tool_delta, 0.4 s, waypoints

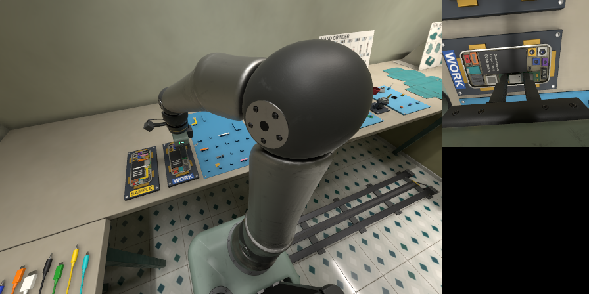R -151 457 369, -6 100 -1, -34 -1 94, 28. Camera 485, 0 76 65, 100 0 0

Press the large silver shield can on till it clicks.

R500500494501493500497
